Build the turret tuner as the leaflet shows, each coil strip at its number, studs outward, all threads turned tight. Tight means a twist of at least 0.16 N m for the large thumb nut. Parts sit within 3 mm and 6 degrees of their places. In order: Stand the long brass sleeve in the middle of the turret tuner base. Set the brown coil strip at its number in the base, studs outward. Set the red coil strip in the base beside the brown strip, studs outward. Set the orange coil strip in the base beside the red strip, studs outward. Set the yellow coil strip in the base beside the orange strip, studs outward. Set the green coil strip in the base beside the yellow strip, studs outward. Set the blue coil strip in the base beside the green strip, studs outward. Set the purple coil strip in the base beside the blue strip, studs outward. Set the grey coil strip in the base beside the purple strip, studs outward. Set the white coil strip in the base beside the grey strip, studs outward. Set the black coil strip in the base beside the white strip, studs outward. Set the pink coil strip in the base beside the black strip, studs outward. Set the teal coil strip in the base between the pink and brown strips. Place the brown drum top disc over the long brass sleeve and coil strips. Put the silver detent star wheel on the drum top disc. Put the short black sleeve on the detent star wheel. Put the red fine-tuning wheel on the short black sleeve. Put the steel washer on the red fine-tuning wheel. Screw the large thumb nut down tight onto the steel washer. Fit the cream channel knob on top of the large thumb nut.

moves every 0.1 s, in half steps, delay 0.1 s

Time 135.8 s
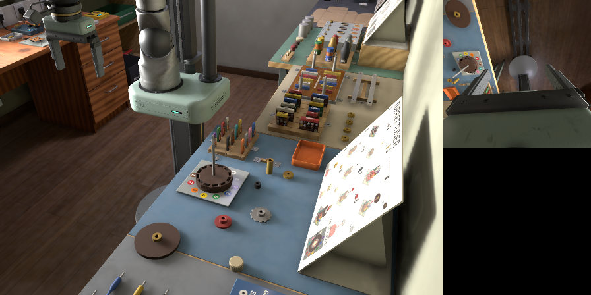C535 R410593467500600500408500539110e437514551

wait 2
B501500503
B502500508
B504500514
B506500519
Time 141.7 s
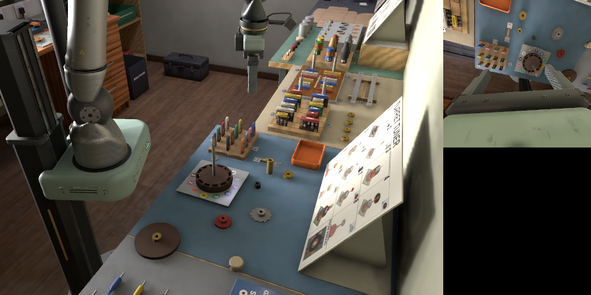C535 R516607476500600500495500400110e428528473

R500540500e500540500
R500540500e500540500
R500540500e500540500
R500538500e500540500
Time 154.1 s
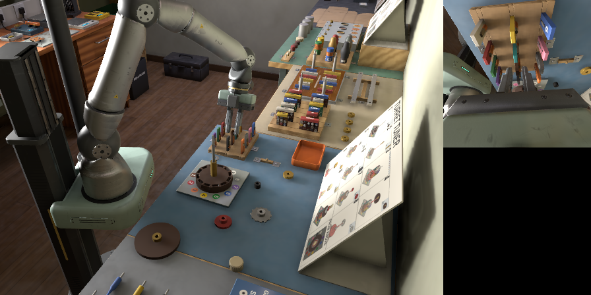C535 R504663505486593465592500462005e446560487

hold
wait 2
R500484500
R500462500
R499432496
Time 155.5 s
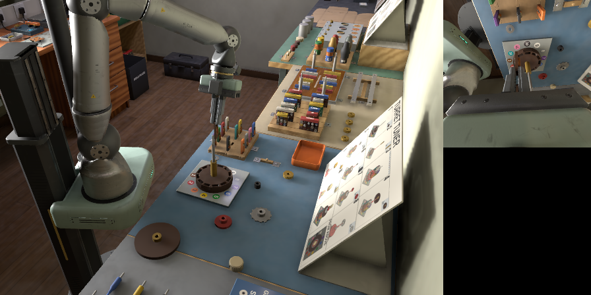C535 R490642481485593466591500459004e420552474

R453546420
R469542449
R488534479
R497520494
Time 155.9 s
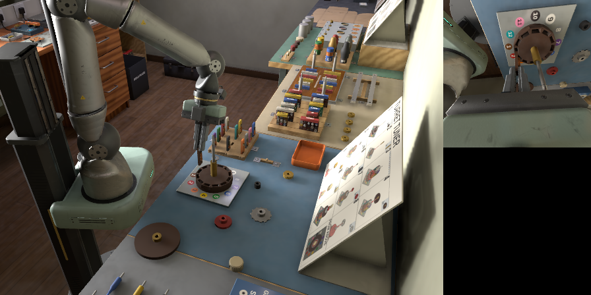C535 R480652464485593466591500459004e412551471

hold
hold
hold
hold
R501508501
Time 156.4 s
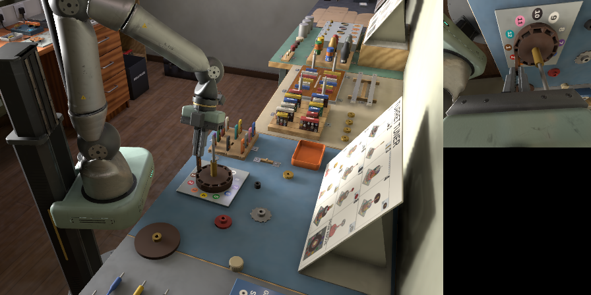C535 R479654463484593466591500459004e413551471

R501516501
R501520501
R500520500
hold
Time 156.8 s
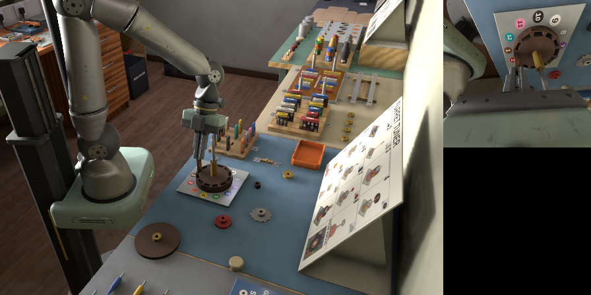C535 R479658464484593466591500459004e415552472

hold
R500500500
hold
R500500500500500500510
hold
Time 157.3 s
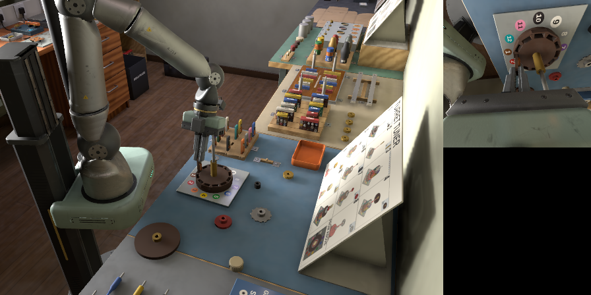C535 R479659464484593466591500459005e416552472

hold
hold
R500498500
R500486500
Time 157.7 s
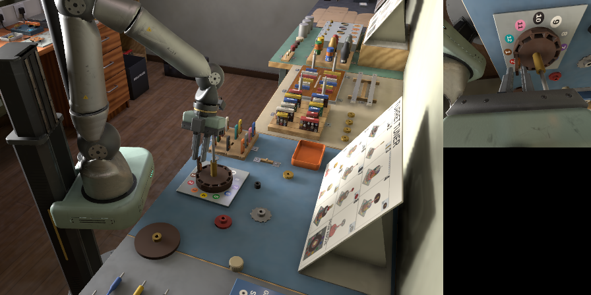C535 R479659464484593466591500459014e416552472

R501472501500506500500
R505458517500528500500
R511452534501552501500
R515466547501568501500
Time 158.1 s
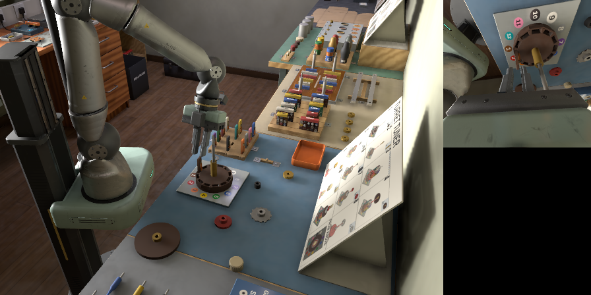C535 R480653465481593467587500450014e415551472

R516484554500578500500
R516496554500582500500
R515500550500582500500
R515504547500582500500
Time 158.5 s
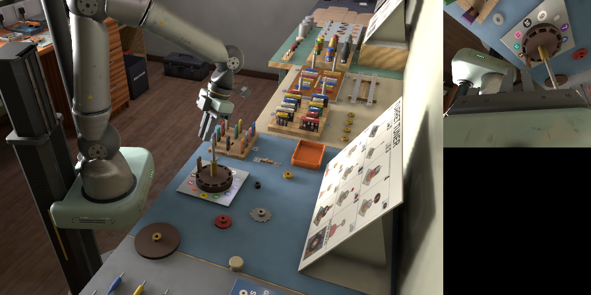C535 R484648478466593486538500408014e425553474

R514506545500582500500
R514506543501582501500
R514504543503584500503
R514506543500584500500
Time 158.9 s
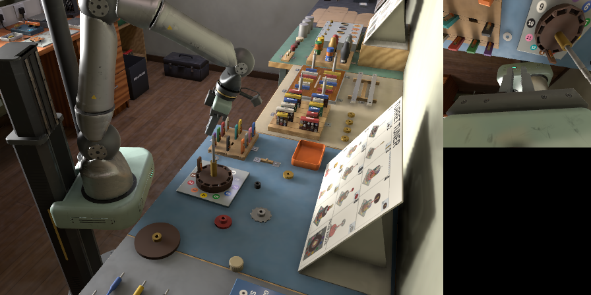C535 R487649487463593506484500401014e429553474

R512506541500582500500
R514506543500582500500
R512504544500582500500
R515506547500582500500
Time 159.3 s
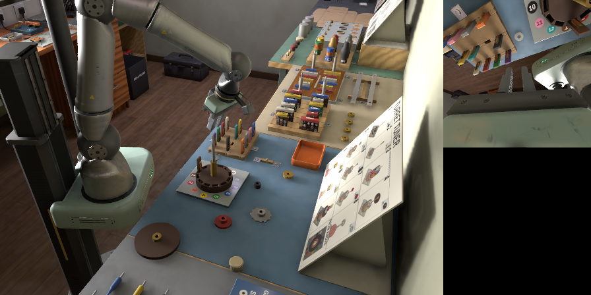C535 R490650496474593527428500430017e426553473

R514506548500582500500
R515508550500582500500
R516508554501582499500
R516512557501576499500
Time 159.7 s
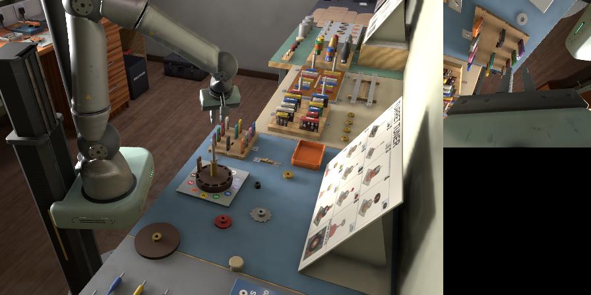C535 R493652507494593537401499487017e419552472

R516516554500566500500
R514518540500546500500
R507518524500524500500
R501512510500510500500
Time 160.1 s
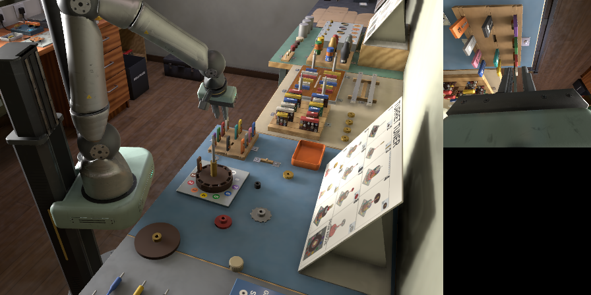C535 R497655518513593535406500535017e417552473

hold
hold
hold
R503512500
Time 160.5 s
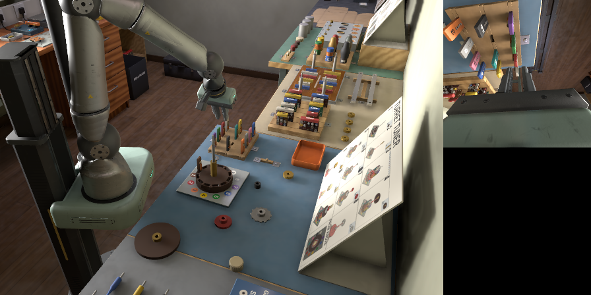C535 R497657519514593535408500539017e418552474

R504524499
R503528497
R500526497500502500500
R500516500
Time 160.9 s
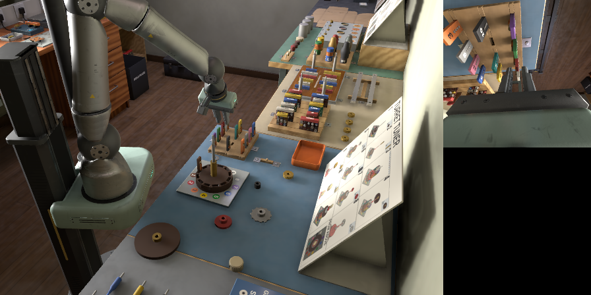C535 R497661519514593535408500539017e421552475

hold
hold
R500500500500500500482
hold
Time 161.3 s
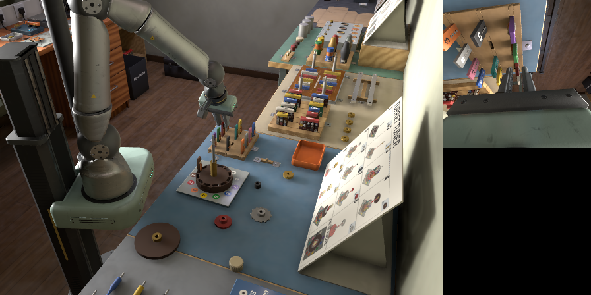C535 R497663519515593535408500540015e422552475

hold
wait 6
R500500503
hold
hold
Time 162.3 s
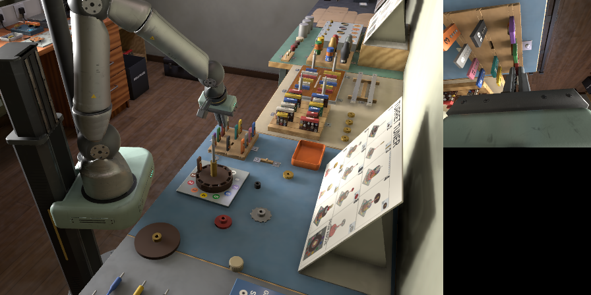C535 R497663519515593534408500540004e422552475

R500486500
R499466499500498500500
R497436494501496499500
R493414482500492500500
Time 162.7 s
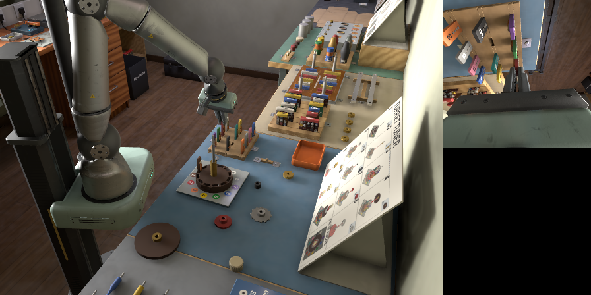C535 R497658519514593535408500538004e417552473

R485408456500486500500
R475420432500482500500
R464450409500480500500
R459476395499478501500e454504475
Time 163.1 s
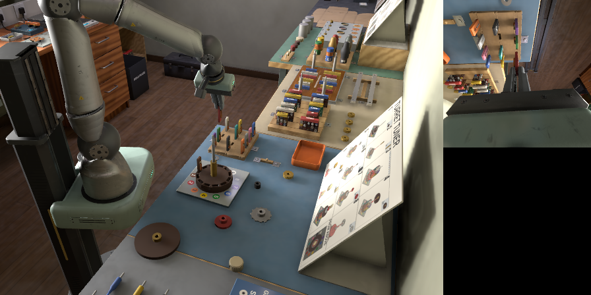C535 R494640510512593536405500530004e405551470

R459492389499476501500
R457500388499476501500
R459502386499478501500
R462502386499476501500
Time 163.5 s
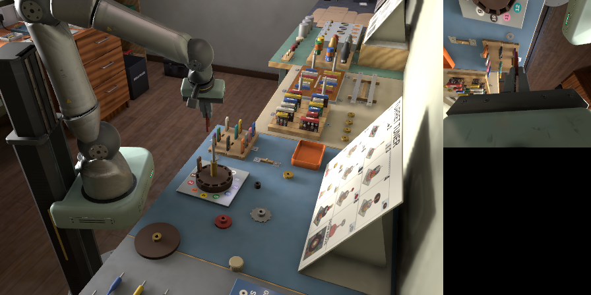C535 R483637483504593538401500511004e395553465

R473510392500478500500
R487524401500480500500
R498556435499484501500
R503584475499488501500
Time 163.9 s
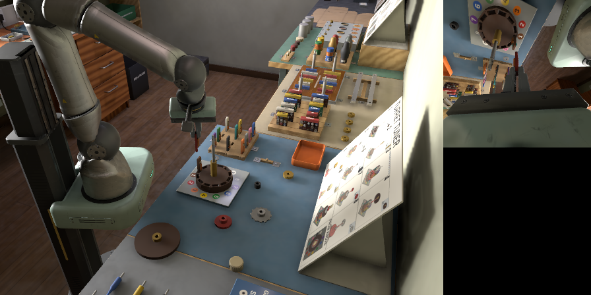C535 R478641461499592538400501495004e402552465

R503574494
R500546497497498500500
R500522500
hold
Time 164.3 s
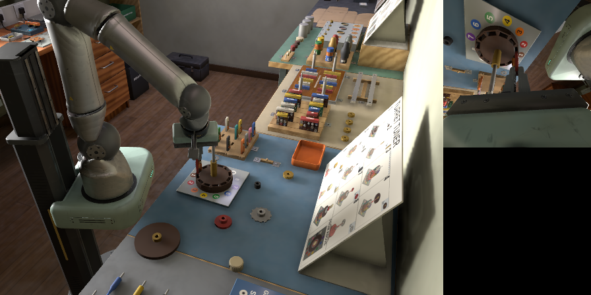C535 R478654459496593537400500491004e410551466

R500500500
hold
R500502500
R501508499
R500516497
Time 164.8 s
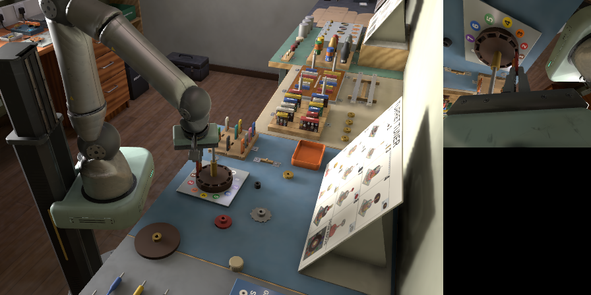C535 R479655459497593537400500491004e411551466

R499520499
R500520500
R500512500
hold
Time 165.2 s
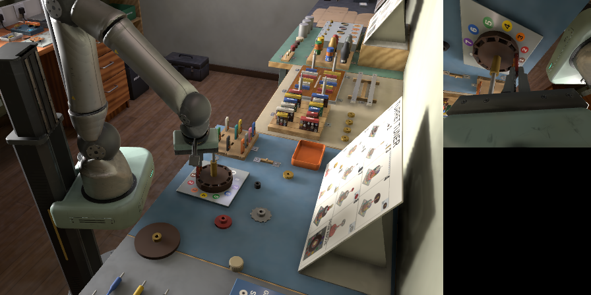C535 R479659459497593537400500491004e413551466

hold
hold
hold
R500500500500500500510
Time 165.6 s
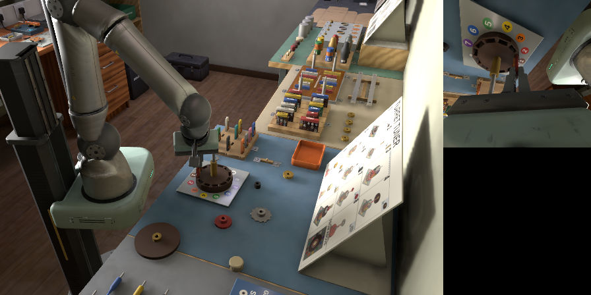C535 R479659459497593537400500491004e413551466

hold
hold
hold
hold
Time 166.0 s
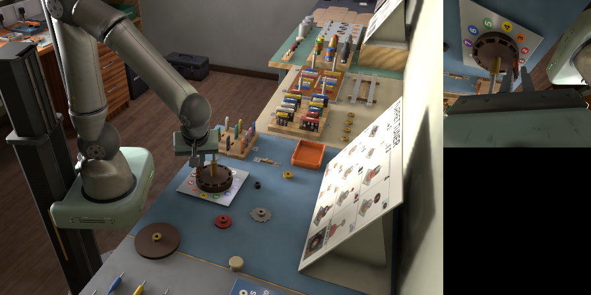C535 R479659459497593537400500491014e413551466

R500490500
R501476501
R494464525
R488460559500502500500
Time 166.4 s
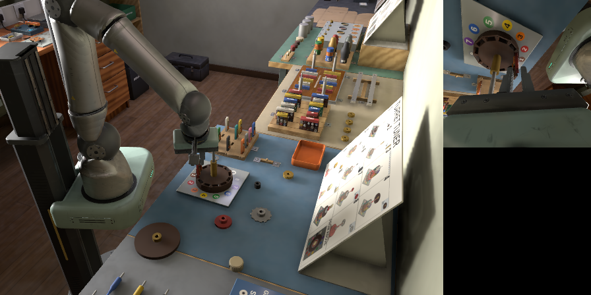C535 R479655460497593537400500491014e408551466

R506462581500510500500
R540468587501520501503
R570474580501528501500
R588478567501534499500
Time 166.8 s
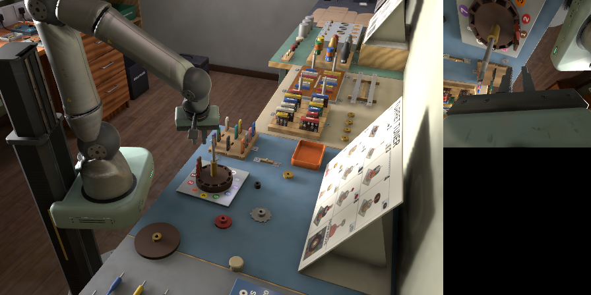C535 R482648475499593537400500499017e403552466

R600484559501536499500
R601494555501536499500
R589524545501532499500
R568554532501526499500
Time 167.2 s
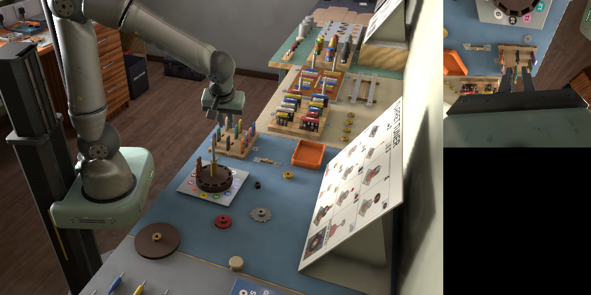C535 R505645490510593536404500528017e419552471

R541560519500518500500
R517546506499510499500
R504526499
hold
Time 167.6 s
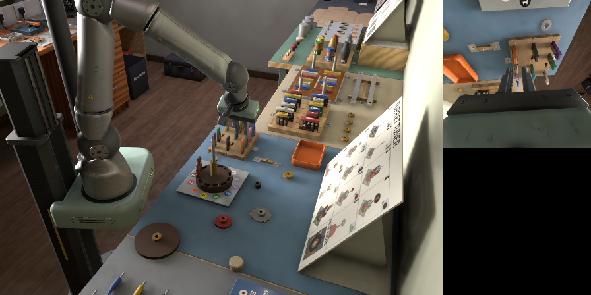C535 R512655494514593535408500538017e427553473

R501502499
hold
hold
hold
R501512499
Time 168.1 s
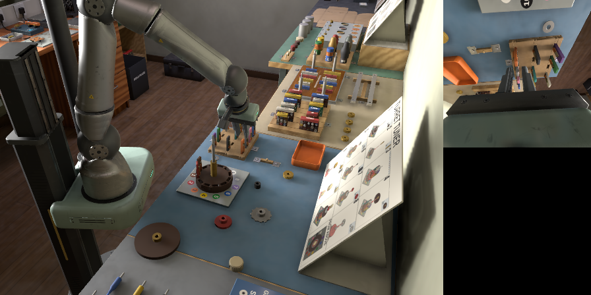C535 R512657494515593534408500538017e428553473

R503524497
R501528499501502501500
R499526499
R499516499
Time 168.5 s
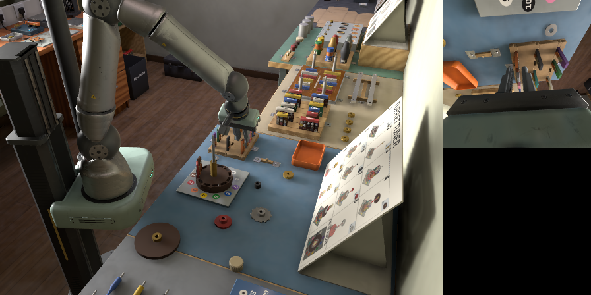C535 R512662493514593535408499539017e431554474

hold
R500500500
R501500501500500500482
hold
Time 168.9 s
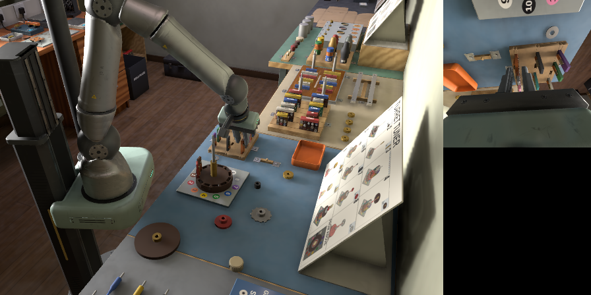C535 R512663493514593535408500539005e432554474

R500500500
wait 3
R500484500
R494468497500498500500
R471456478500488500500
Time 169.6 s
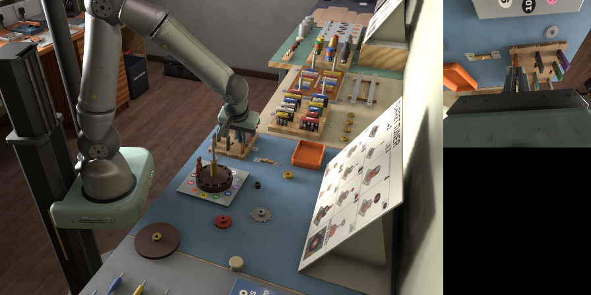C535 R512662493514593535408499539004e431554474

R444448460500478500500
R426446447500466500500
R419452440500456500500
R416456437500448500500
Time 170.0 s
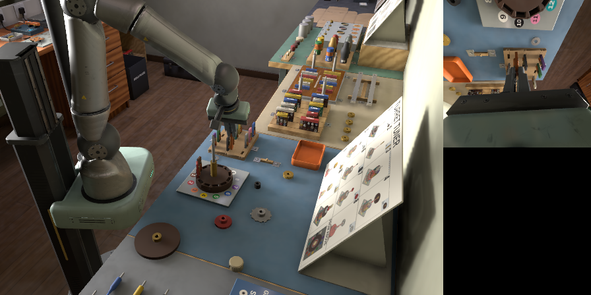C535 R499649484508593537402500520004e414551469

R419456434499444501500
R429454427499444501500
R443456419499444501500
R468482413500446503500
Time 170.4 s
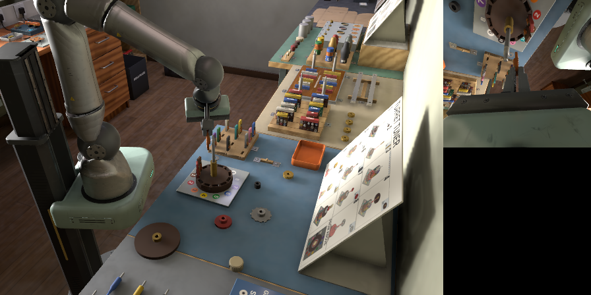C535 R483639468493593537402501479004e405551467

R494516416500450503500
R505556442499460501500
R502582473499470499500
R501572493499482499500
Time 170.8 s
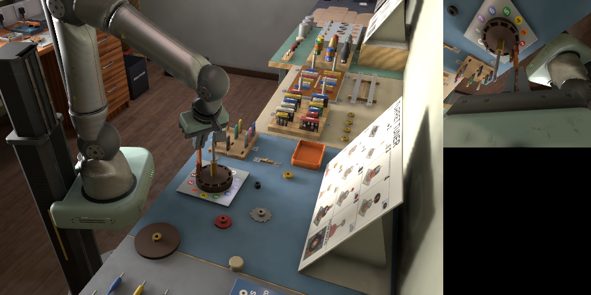C535 R480646454480593532415500447004e419552467

R501546499500492500500
R500522500
hold
hold
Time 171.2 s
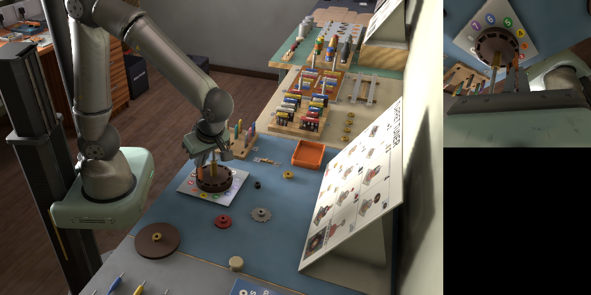C535 R481655453478592531418500442004e423552467

hold
R500508500
R501516499
R501520499
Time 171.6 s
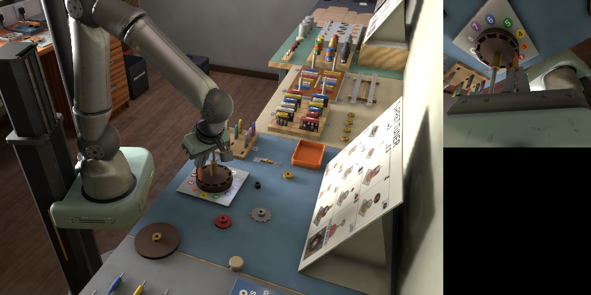C535 R480656453478593531418500442004e425553467

R500518500
R500512500
R500504500
hold
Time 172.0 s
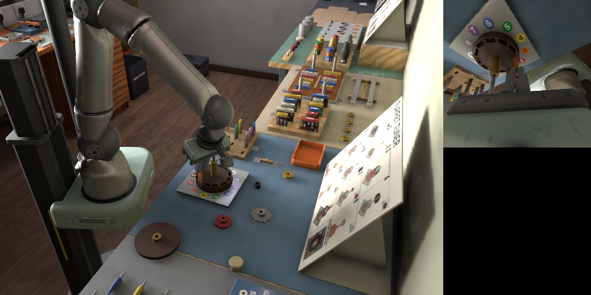C535 R481659453478593531418500442004e426553467

hold
R500500500499500501510
hold
hold
hold
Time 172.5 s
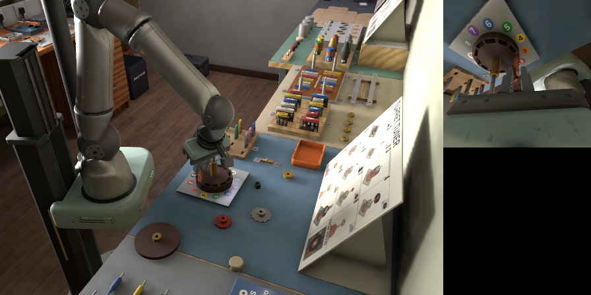C535 R481659453478593531418500442014e427553467

R500492500
R500478500
R493460510500506500500
R483440528500514500500
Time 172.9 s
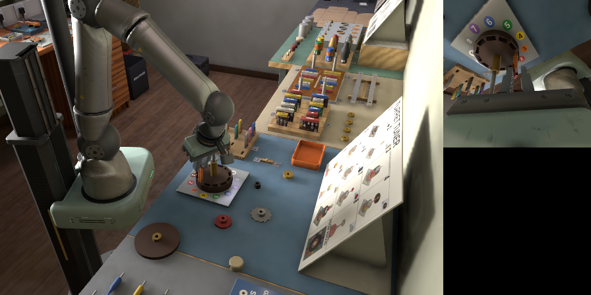C535 R480656453478593531418500443014e425553467

R474446556500524500500
R474480585500534500500e411498489
R493504602500542500500e438502491
R524510602501548499500
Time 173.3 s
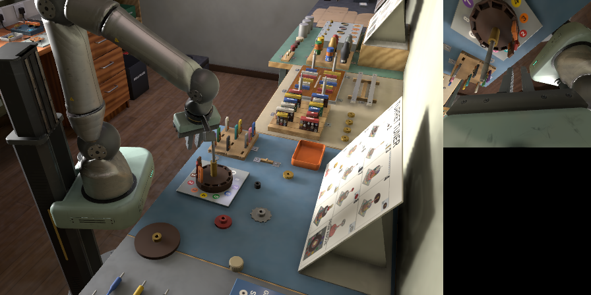C535 R476648468486593534408500461014e408551466

R550510600500552500503
R563510595501554501500
R568510593501552499500
R570510591501550499500
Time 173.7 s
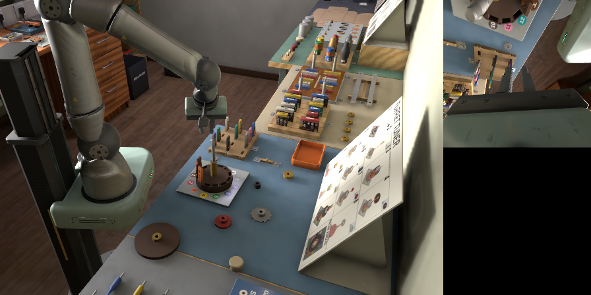C535 R489650492501593537400500505017e409551468

R571510593501546499500
R572510594501542499500
R570512591501532499500
R565516584501520499500
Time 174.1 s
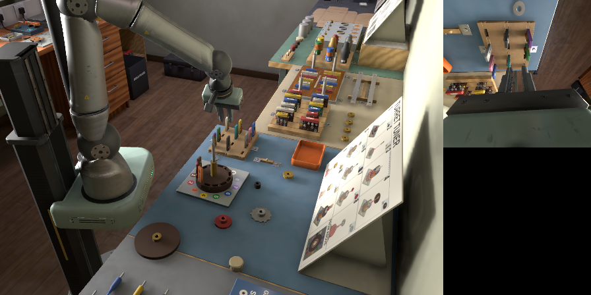C535 R502652510512593535405500532017e417552472

R552520567501510499500
R532522541
R517518517
R507510504
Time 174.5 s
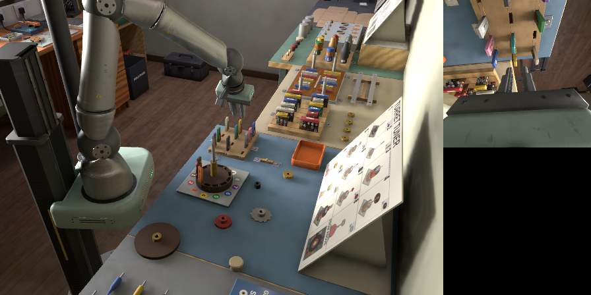C535 R511657523514593535408500539017e430554478

hold
hold
R500500500
R500506500
R501516499
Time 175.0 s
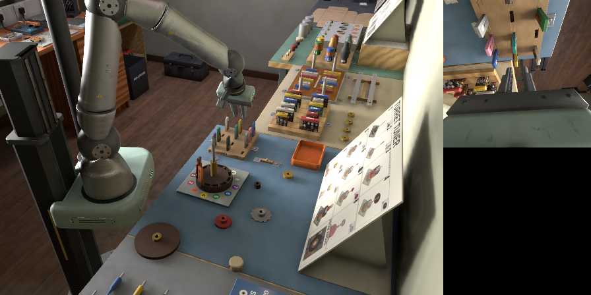C535 R512657523515593535408500539017e430554479

R503526497
R501528499499498501500
R501520501
hold
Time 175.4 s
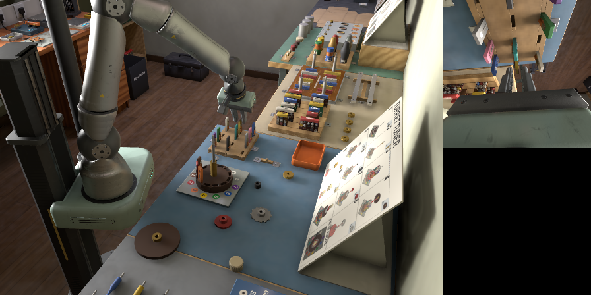C535 R512662523514593535407500538017e433555480

R500502500
R500500500500500500482
hold
hold
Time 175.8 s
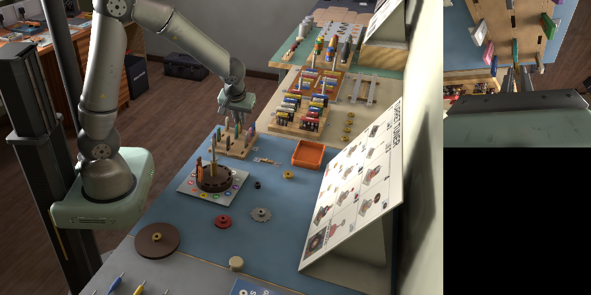C535 R512663523514593535407500538004e434555480

hold
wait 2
R500484500
R499466499
R496438493500490500500
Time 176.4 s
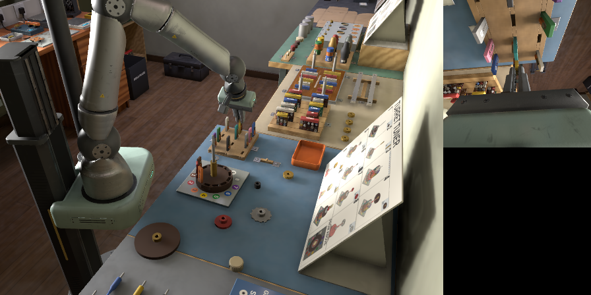C535 R512659523514593535407500538004e432554479

R492414486500480500500
R479408464500470500500
R465418442500462500500
R451442422500456500500
